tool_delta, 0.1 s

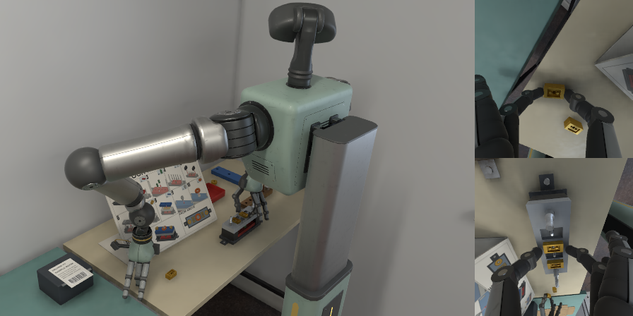R 100 932 1461, -12 97 -23, 80 -4 -59, 37, tips 0 -28 145, 23 86 141, 0 27 147, -23 87 141. L -225 995 1129, 0 100 -3, 10 3 99, 31, tips 0 25 145, 23 -102 129, 0 -23 147, -23 -102 129. Base. Camera 1018, 3 44 90, 100 -8 0

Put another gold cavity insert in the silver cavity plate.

R497500485500500500503t500499500i500512492m500501500r500513491 L500500500500500500484t500493498i500506505m500512496r500506505 B500500500
